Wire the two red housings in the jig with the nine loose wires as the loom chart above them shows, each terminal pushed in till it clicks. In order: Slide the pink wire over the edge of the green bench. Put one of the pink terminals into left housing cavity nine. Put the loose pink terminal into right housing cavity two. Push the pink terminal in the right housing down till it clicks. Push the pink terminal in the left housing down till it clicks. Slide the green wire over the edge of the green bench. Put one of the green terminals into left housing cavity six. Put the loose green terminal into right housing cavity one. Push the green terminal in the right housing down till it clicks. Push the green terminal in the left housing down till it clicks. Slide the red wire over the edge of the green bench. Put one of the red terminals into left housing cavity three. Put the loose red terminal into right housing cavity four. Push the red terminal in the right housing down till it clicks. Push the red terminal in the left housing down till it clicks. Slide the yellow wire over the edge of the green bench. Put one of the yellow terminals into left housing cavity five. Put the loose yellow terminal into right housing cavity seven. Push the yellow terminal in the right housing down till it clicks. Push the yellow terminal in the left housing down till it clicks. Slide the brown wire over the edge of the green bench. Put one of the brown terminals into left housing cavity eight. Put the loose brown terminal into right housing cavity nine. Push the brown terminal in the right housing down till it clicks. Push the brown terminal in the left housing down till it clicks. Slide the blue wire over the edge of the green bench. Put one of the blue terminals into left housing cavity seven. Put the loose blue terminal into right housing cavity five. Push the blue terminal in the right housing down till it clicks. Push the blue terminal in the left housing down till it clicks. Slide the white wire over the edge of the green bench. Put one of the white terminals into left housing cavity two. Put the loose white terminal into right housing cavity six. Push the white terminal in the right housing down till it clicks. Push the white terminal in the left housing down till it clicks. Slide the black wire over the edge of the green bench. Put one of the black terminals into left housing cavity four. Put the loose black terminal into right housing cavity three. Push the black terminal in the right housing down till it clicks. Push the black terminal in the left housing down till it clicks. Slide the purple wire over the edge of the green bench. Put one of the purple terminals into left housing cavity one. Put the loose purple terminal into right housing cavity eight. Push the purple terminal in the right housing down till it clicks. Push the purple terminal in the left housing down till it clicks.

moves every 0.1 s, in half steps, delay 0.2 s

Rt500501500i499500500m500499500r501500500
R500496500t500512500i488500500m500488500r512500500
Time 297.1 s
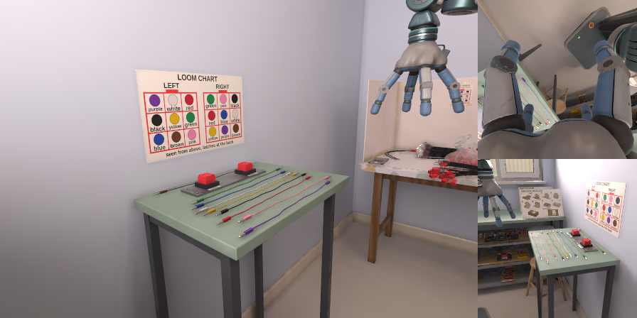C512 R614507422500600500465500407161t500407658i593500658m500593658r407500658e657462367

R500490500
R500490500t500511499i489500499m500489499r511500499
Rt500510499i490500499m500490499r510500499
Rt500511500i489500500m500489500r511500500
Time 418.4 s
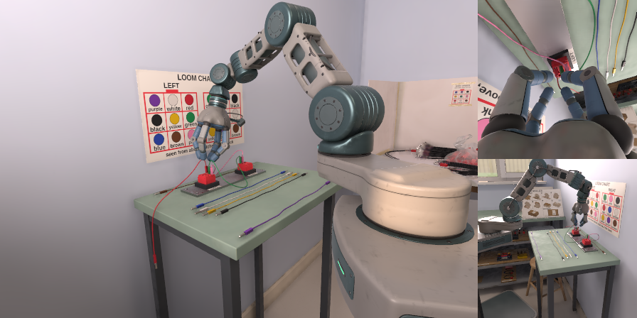C512 R471537454476595480467472410028t500476657i522500657m500523657r476500657e533453419

R468482414507562506500
R466492408507568508500
R467498412507570508500e529472400
R466504414507570506500e521484411
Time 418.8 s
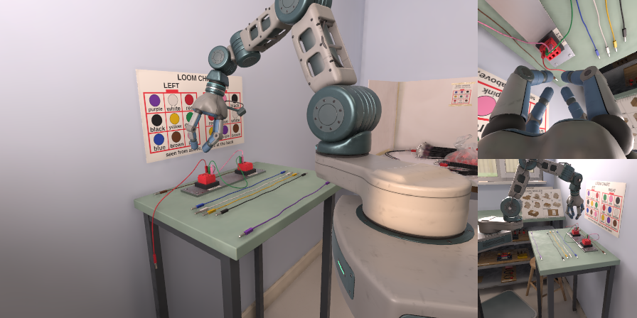C512 R466530440467594494438473426028t500476657i523500657m500523657r476500657e538443398

R462508416507570506500e502492425
R458514422506570504500
R457520429508570504500
R454526434507570502500
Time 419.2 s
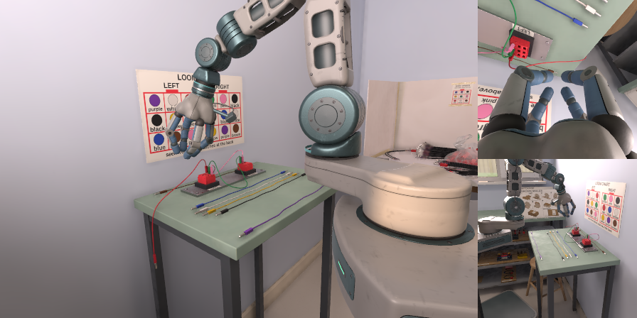C512 R458531423464592517411471465028t500476657i523500657m500523657r476500657e539441382

R452528439505570502500
R449534444505570502500
R451538448507570502500
R452544450507572502500
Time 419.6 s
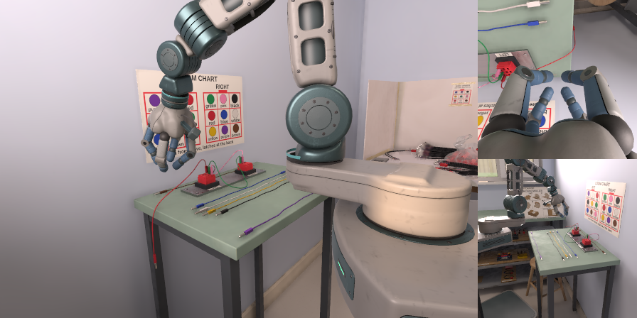C512 R448536410476590537406470513028t500476657i523500657m500523657r476500657e520442371

R456556455505572502500
R458570462505570502500
R462580471507566502500
R470592481506560500500
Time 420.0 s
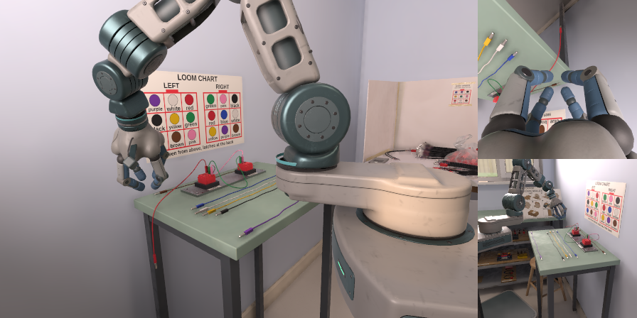C512 R438549399501588548429467563028t500476657i523500657m500523657r476500657e492451359

R478598491506556500500
R484602497504552500500
R487592500504542499500
R490570502502530499500
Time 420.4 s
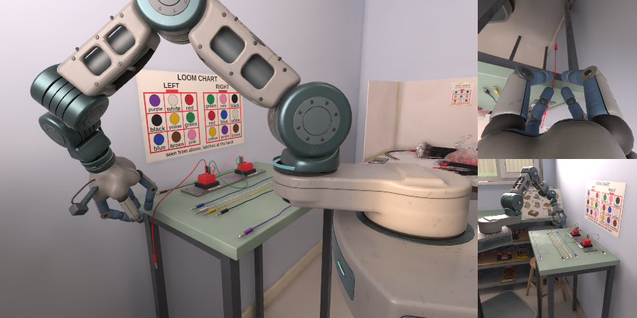C512 R433567396520586547458464583028t500476657i523500657m500523657r476500657e470471355

R494544502503518501500
R498518501501508502500
hold
hold
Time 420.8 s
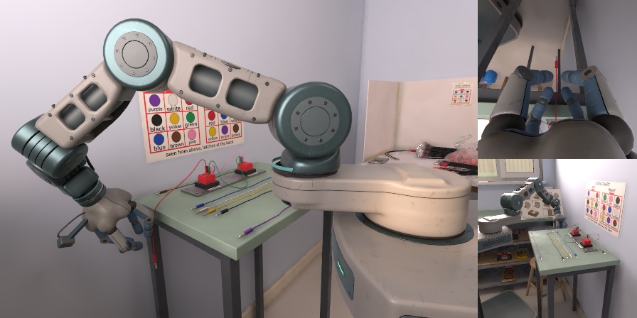C512 R432580396531585544476462589028t500476657i523500657m500523657r476500657e464483355

hold
hold
R501516504502500499500
R503536508
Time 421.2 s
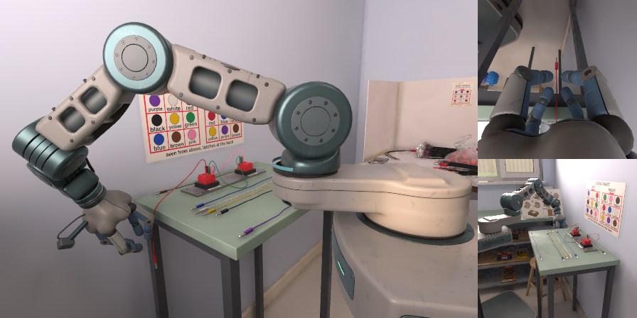C512 R432580396530585543476463590028t500476657i523500657m500523657r476500657e464483355

R507556512503498497500
R510562515503498497500
R515550518504500499500
R517528522t500505500i495500500m500495500r505500500
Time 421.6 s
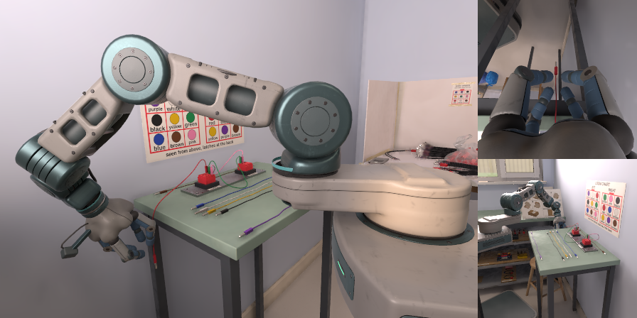C512 R433589398532583545475461589028t500476657i523500657m500523657r476500657e461491356

R518514519
R512506515t500505500i495500500r505500500
R507502506t500505500i495500500m500495500r505500500
Rt500505500i495500500m500495500r505500500
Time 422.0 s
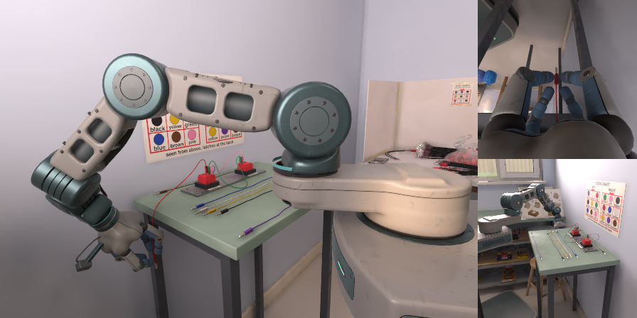C512 R436595402532583546475460588020t500480657i520500657m500519657r480500658e461492358

Rt500505500i495500500m500495500r505500500
Rt500505500i495500500m500495500r505500500
Rt500505500i495500500m500495500r505500500
Rt500505500i495500500m500495500r505500500
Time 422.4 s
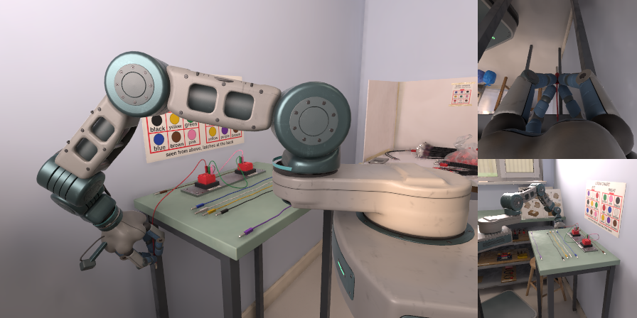C512 R437595403532583546475460588009t500486658i514500658m500514657r485500658e461491359

Rt500506500i494500500m500495500r506500500
Rt500507499i493500499m500494499r507500499
Rt500508499i492500499m500492499r508500499
Rt500509498i491500498m500491498r510500498
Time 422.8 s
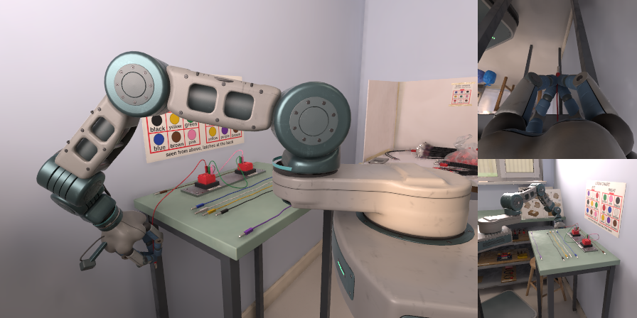C512 R437595403532583546475460588004t500490659i512500659m500512659r488500659e461491359

Rt500503498i496500498m500490498r511500497
Rt500510495i488500494m500487493r514500493
R500498500t500512494i485500492m500484491r517500491
R494488496t500513494i484500492m500483490r518500490
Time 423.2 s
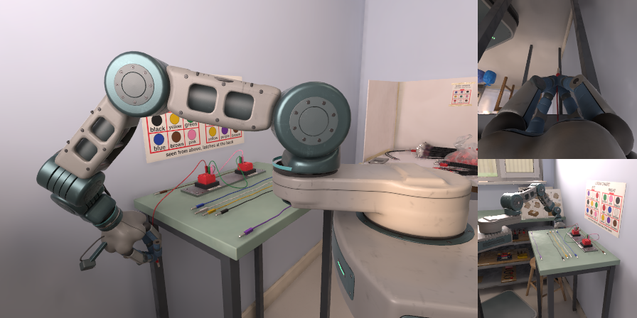C512 R437595403532583546475460588001t500491660i510500660m500511661r488500662e461491359

R490474489t500511495i486500493m500485492r516500492
R487450481500496500500
R489426481498490501500
R497404486498484501500
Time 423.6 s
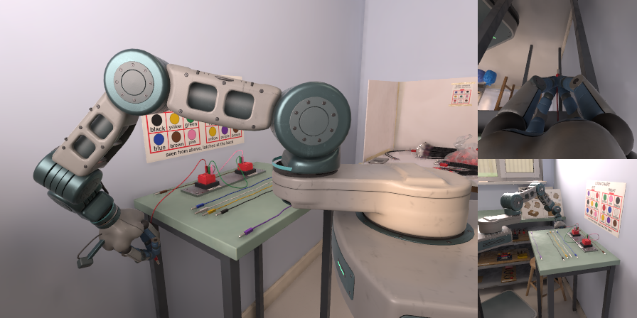C512 R435591401532583546475460588000t500493660i508500660m500511661r488500661e462488357

R505390492498480501500
R511384494498478501500
R515384494497478499500
R526388501497474499500
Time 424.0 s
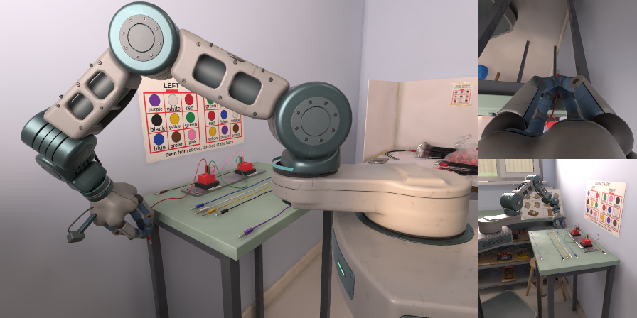C512 R435569399524584549464461585000t500493660i509500660m500511661r488500661e471469355

R542394510497466499500
R564404523497458499500e621416528
R583416533497452499500
R594430542497448497500
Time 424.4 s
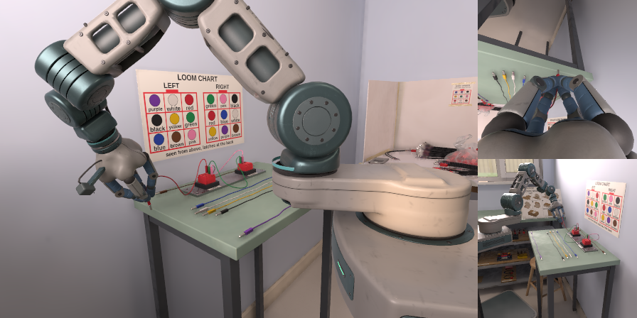C512 R442546399512585551445463575000t500493660i509500660m500511661r488500661e493450357

R599440542497446497500
R599444542497446497500
R600446544497446497500
R598446545495446498500
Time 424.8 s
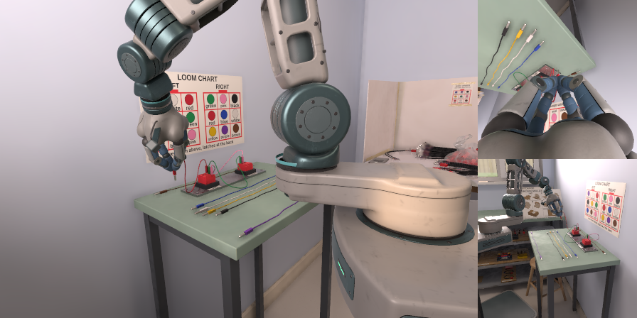C512 R461531408492586550420465548000t500493660i508500660m500511661r488500661e530441366

R598446545495446498500
R596446548496446495500e657544515
R592448553496446495500
R587454564494444496500
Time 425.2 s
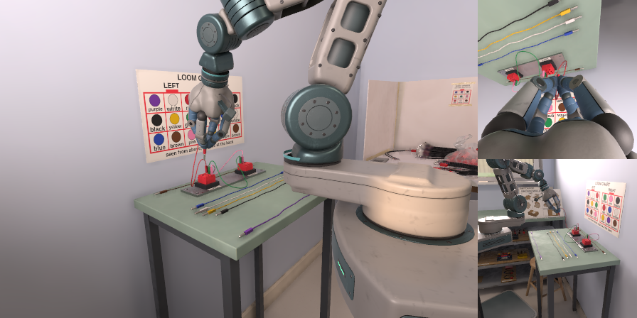C512 R482520417474587541407466513000t500493660i508500660m500511661r488500661e568449371

R583458574495444498500
R574466586496446495500
R562478599496448495500
R545494609496452495500
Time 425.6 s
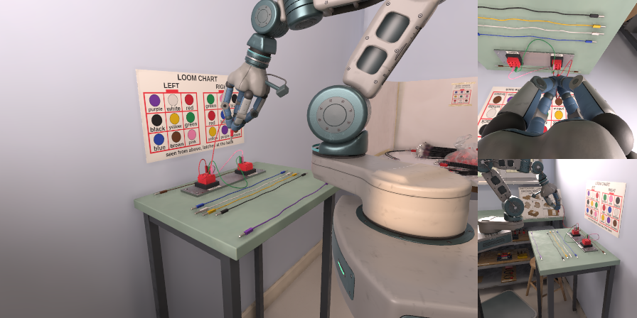C512 R500511430463589526408469475000t500493660i508500660m500511661r488500661e579446369

R530506617495458493500
R514518619497462492500
R502526616498466494500
R497530614498468494500
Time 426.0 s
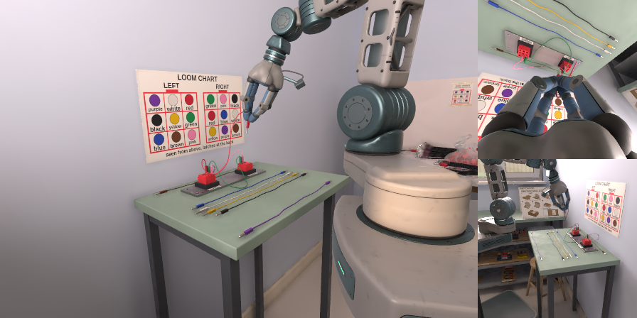C512 R509510453462592510421473446000t500493660i508500660m500511661r488500661e570441392

R492532610500470494500
R478536585500478496500
R466538553501488497500
R467530525502494499500
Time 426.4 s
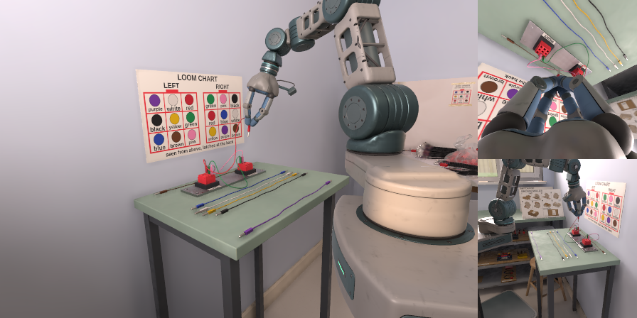C512 R508516477465594499434475429000t500493660i508500660m500511661r488500661e561449420

R472520510
R484510504
hold
hold
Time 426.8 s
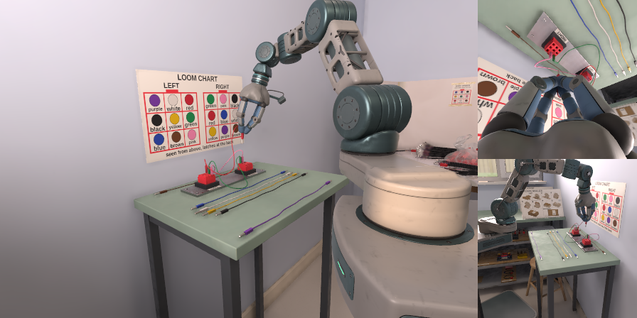C512 R502523482466594498438476426000t500493660i508500660m500511661r488500661e556453424

hold
hold
hold
hold
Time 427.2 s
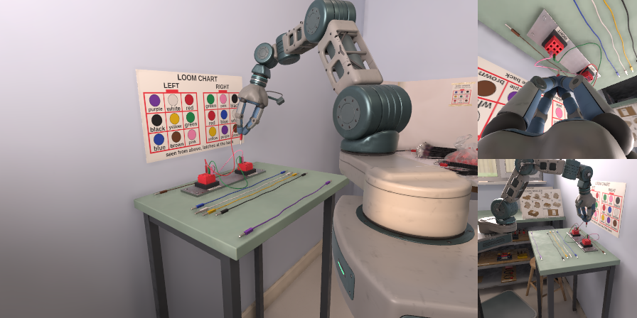C512 R502523482466594498437476426000t500493660i508500660m500511661r488500661e557452424

hold
hold
hold
hold
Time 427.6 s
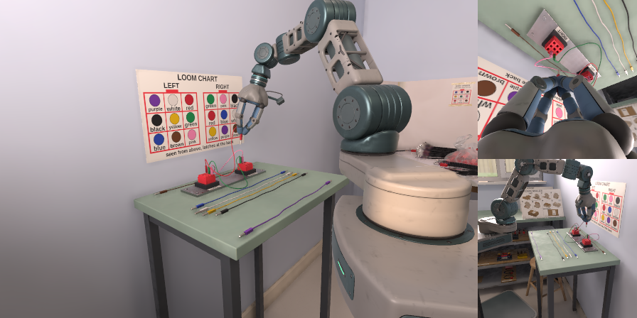C512 R502523482466594498437476426000t500493660i508500660m500511661r488500661e556452424

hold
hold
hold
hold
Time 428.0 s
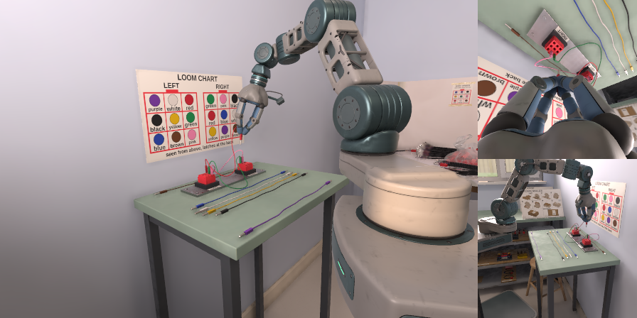C512 R502523482466594498437476426000t500493660i508500660m500511661r488500661e556452424

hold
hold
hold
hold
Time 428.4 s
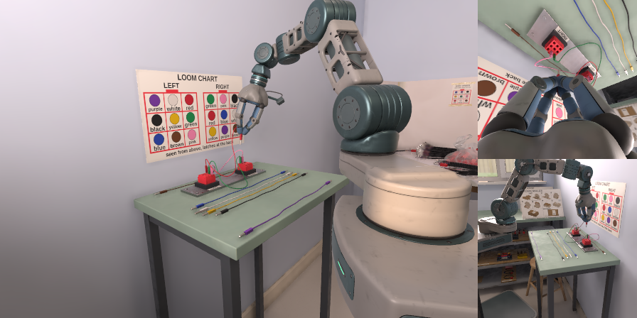C512 R502523482466594498437476426000t500493660i508500660m500511661r488500661e556452424

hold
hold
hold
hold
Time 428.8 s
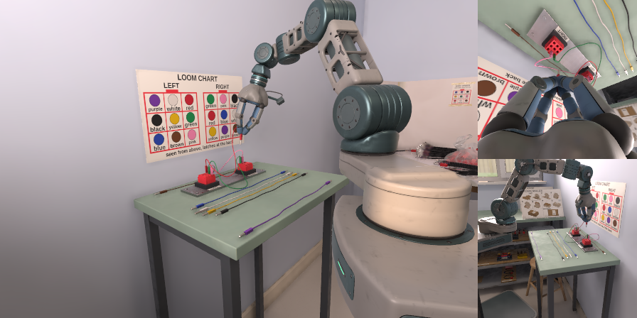C512 R502523482466594498437476426000t500493660i508500660m500511661r488500661e556452424

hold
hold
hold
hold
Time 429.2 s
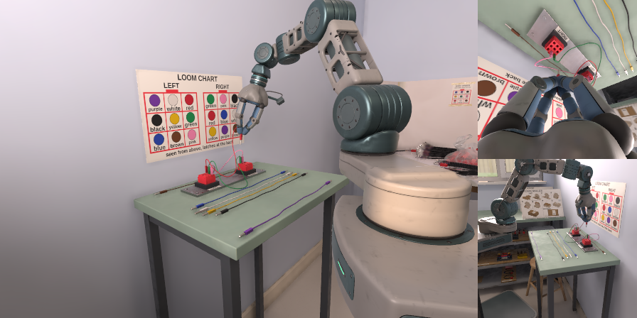C512 R502523482466594498437476426000t500493660i508500660m500511661r488500661e556452424

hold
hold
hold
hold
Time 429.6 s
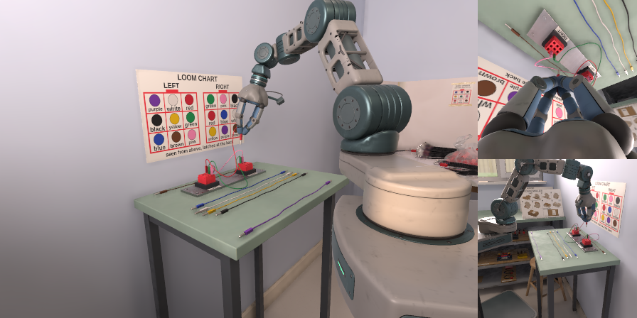C512 R502523482466594498437476426000t500493660i508500660m500511661r488500661e556452424

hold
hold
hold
R499520492515502494500
